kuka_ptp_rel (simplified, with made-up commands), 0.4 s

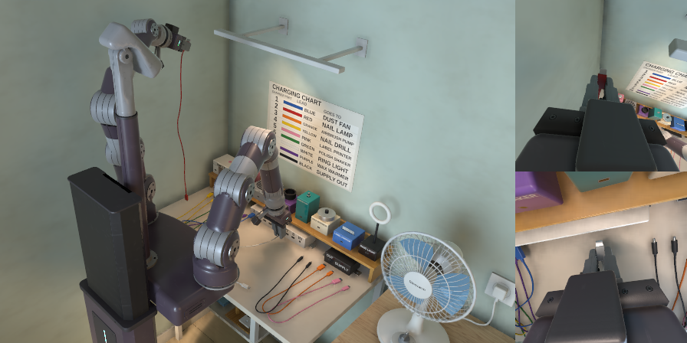R joints -18 38 14 105 -28 10 46, 481 -72 51, 26 0 -97, -1 -100 0, 15. L joints 28 -13 -16 93 12 52 -19, 379 318 674, 87 28 -42, 26 -96 -11, 15. Torso joints 664. Base. Camera -642 -956 1154, 64 57 -51, 69 -73 4

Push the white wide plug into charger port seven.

R: PTP_REL {A1 0.18, A2 2.42, A3 1.64, A4 -3.41, A5 -2.56, A6 -0.69, A7 2.39}
R: GRIP(0.0)
L: PTP_REL {A1 0.05, A2 -0.04, A3 -0.01, A4 0.03, A5 0.06, A6 0.02, A7 -0.05}
L: GRIP(0.0)
